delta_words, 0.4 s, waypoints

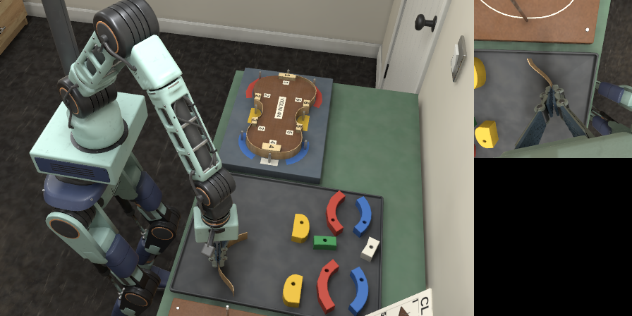R -47 1104 651, 0 100 0, -100 0 -9, 2. Base. Camera 1150, 0 75 66, 100 0 0

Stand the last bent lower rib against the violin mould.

R right 2 up 50 away 12 cw 1 close 2 B500500500
